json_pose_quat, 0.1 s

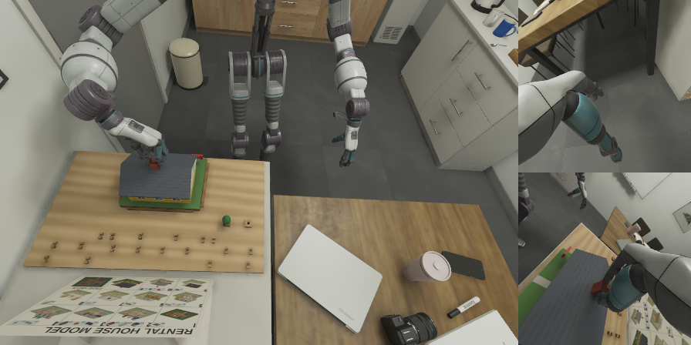R 449 -464 940, 22 -5 -97, 27 96 1, 10, tips 22 38 153, 23 81 154, 9 56 78. L 304 390 620, -14 -9 -99, -99 -3 15, 119, tips 22 14 152, 30 -130 154, 6 -130 154. Base. Camera 964 -267 1661, -49 17 -85, 20 98 8
{"right": {"position": [0.449, -0.464, 0.940], "rotation": [0.115, 0.137, 0.984, -0.010], "gripper": 0.010, "thumb": [0.022, 0.038, 0.153], "index": [0.023, 0.081, 0.154], "middle": [0.009, 0.056, 0.078]}, "left": {"position": [0.304, 0.390, 0.620], "rotation": [0.082, 0.717, -0.692, -0.021], "gripper": 0.119, "thumb": [0.022, 0.014, 0.152], "index": [0.030, -0.130, 0.154], "middle": [0.006, -0.130, 0.154]}, "base": [0.000, 0.000, 0.000]}

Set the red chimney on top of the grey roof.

{"right": {"position": [0.449, -0.465, 0.940], "rotation": [0.113, 0.137, 0.984, -0.012], "gripper": 0.011, "thumb": [0.022, 0.038, 0.152], "index": [0.023, 0.082, 0.154]}}
